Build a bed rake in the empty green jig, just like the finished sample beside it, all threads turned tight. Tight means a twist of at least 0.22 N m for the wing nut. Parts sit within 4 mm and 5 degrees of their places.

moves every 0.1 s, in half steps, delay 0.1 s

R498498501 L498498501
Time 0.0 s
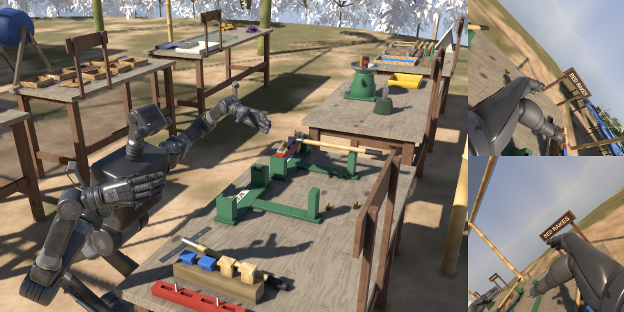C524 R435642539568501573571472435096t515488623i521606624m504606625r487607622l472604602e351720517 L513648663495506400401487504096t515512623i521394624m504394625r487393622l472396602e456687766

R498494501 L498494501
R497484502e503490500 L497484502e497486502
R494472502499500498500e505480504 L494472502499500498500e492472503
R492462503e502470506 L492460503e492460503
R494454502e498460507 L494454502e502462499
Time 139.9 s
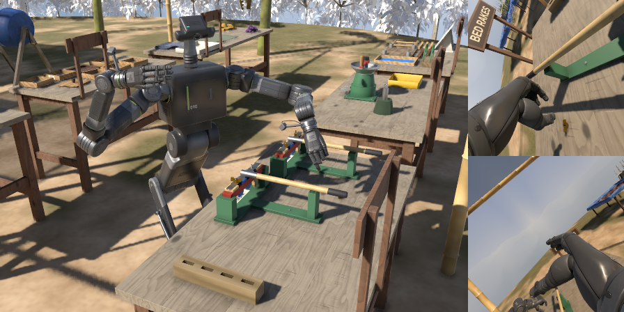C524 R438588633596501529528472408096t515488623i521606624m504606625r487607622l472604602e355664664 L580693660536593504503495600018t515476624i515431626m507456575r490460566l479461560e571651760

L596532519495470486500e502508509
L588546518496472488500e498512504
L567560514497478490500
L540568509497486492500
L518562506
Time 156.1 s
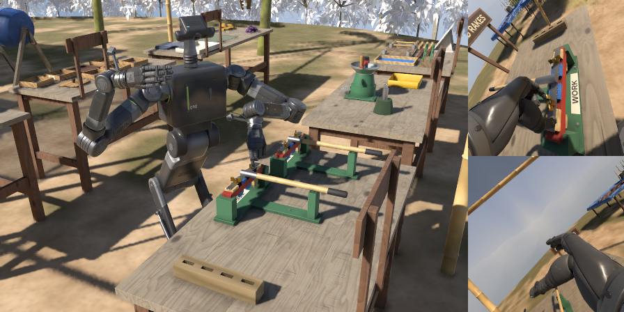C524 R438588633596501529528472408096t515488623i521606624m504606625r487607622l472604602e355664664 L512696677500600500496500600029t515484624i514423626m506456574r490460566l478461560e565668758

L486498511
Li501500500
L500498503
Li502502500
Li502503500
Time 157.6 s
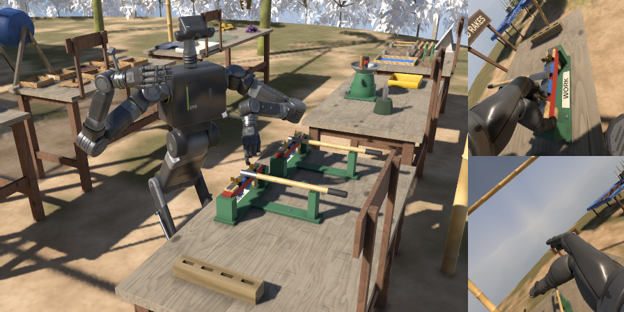C524 R438588633596501529528472408096t515488623i521606624m504606625r487607622l472604602e355664663 L508696686499600500496500600030t515484624i516422625m506456574r490460566l478461560e565669761

L538500501
L536500487
L530500474i499500500
L520500464i498497501
L505500464i498495501
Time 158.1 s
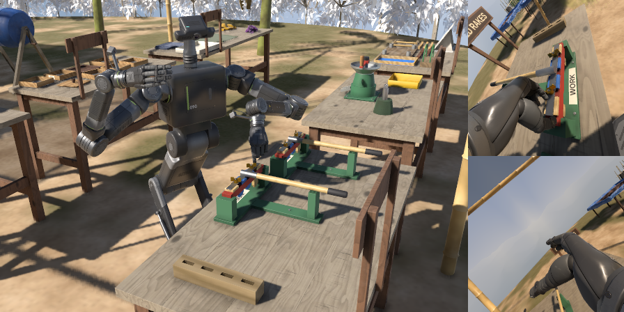C524 R438588634596501529528472408096t515488623i521606624m504606625r487607622l472604602e355664663 L516697684499600500496500600026t515484624i516429624m506456574r490460566l478461560e568668766

L490500465i498493501
L478500472i499493501
L469500483i500493500
L463498498
L464498513i501497500e491500482
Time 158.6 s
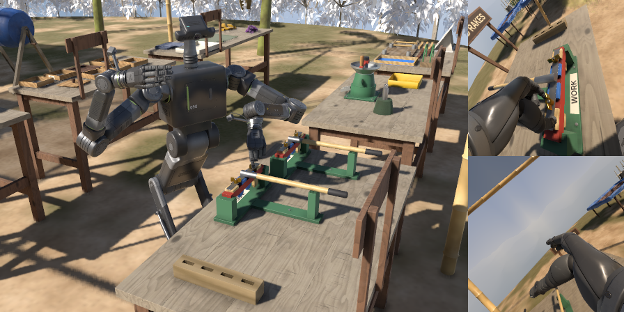C524 R438588633596501529528472408096t515488623i521606624m504606625r487607622l472604602e355664663 L512697677499600500495500600030t515484624i514422625m506456574r490460566l478461560e565669758

L470498526
L481498535
L495500539i502503500
L509500538i502505500
L523498533i501507500
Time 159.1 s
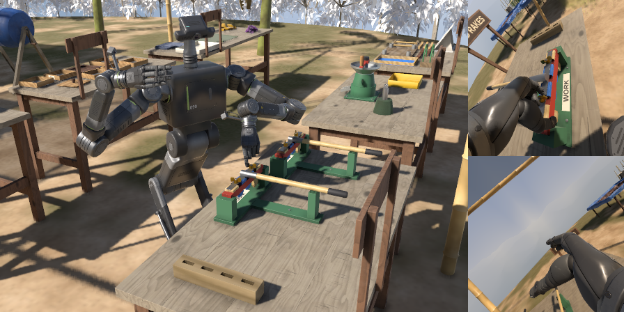C524 R438588633596501529528472408096t515488623i521606624m504606625r487607622l472604602e355664664 L507697684499600500496500600032t515484624i515417626m506456574r490460566l478461560e564669758

L533500523i500508500
L537500509i500508499
L539500495i500506499
L535498480i499503499
L527498469
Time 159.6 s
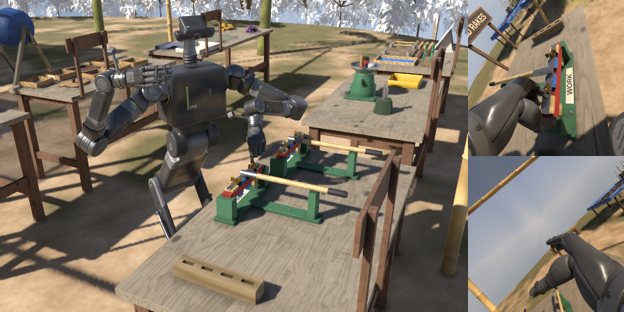C524 R438588634596501529528472408096t515488623i521606624m504606625r487607622l472604602e355664664 L514697687499600500496500600027t515484624i517427625m506456574r490460566l478461560e568668766

L515500463i498498500
L501500462i498495501
L486500465i498493501
L475500474i499492501
L470504491i500493501
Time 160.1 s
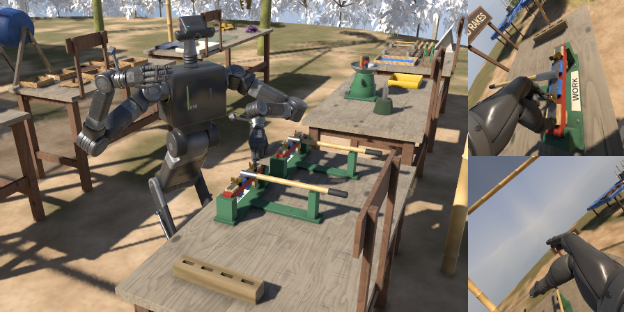C524 R438588633596501529528472408096t515488623i521606624m504606625r487607622l472604602e355664664 L514697679499600500495500600027t515484624i514426625m506456574r490460566l478461560e566668761

L473504501t500496500i501499500
L484504502500502500500t500490500i501501500
L496504498t500488500i501501500
L502502496500502500500t500489500
L504500495t500496500i501502500
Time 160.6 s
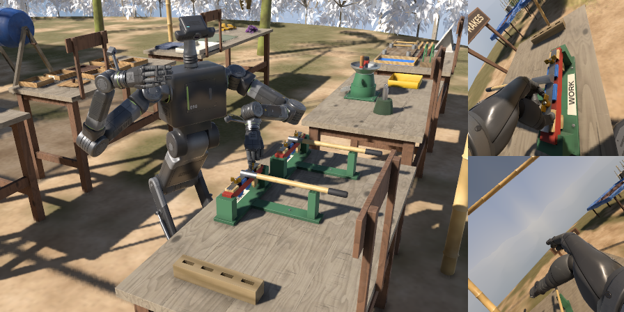C524 R438588633596501529528472408096t515488623i521606624m504606625r487607622l472604602e355664664 L510698677499600500496500600019t515473624i514422625m506456574r490460566l478461560e564669757

L505498496500502500500t501494498i502513498m500500499r500500499l501499499
L506498495t502479492i504529493m500500497r500500497l501500497
L506498495t504467484i506539485m500500497l501500497
L502498496500502500500t503473486i505534485m500500497r500500497
L504498495t503471485i505531486m500500497r500500497l501500497
